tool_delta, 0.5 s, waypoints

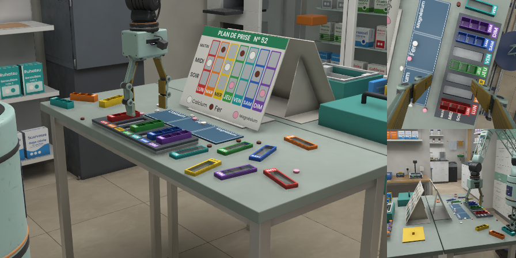R -151 473 1746, 1 100 -2, -73 -1 -69, 118. Base. Camera 546, 0 30 95, 100 1 0

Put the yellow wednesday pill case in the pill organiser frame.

R320448499501498488500 B500500500
